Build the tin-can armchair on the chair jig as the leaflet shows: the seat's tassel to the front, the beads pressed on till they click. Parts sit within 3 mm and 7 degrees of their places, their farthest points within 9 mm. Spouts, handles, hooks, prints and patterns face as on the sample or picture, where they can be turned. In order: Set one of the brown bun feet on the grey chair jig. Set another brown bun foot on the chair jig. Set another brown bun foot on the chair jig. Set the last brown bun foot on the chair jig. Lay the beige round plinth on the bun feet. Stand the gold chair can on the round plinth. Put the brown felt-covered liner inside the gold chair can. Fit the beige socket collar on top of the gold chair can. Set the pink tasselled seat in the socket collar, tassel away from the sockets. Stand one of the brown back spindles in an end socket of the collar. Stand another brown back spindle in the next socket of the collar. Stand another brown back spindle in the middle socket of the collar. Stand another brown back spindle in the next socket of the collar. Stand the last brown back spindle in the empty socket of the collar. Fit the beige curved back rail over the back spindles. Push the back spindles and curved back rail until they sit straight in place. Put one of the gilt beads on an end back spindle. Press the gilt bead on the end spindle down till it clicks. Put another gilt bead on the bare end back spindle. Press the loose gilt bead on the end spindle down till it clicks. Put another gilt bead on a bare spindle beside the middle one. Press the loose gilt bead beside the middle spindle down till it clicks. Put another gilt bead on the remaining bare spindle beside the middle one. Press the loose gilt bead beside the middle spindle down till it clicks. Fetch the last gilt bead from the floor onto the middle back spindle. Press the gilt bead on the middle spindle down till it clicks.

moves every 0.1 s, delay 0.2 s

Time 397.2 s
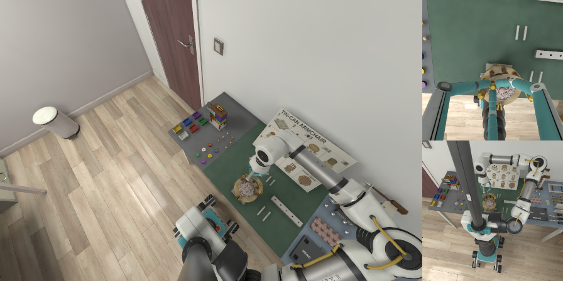C564 R550693296502600497528496404010t500489698i510506699m490506699e606614231

R498502500
R498502500
hold
hold
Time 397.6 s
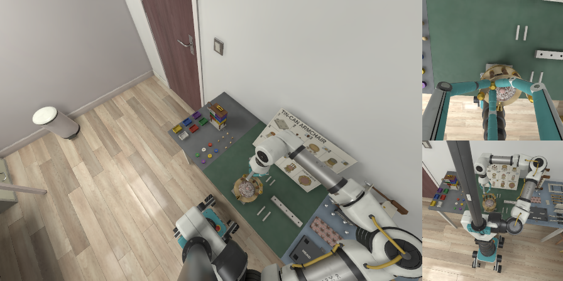C564 R550694296502600497528496404010t500489698i510506699m490506699e606615231

hold
R499500500
R500502501
hold
Ri482492493
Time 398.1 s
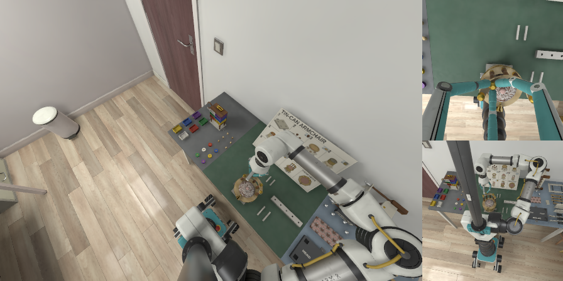C564 R550695296502600497528496404010t500489698i510506699m490506699e607615231

hold
hold
hold
R498499500t500509497i487493495m514492495
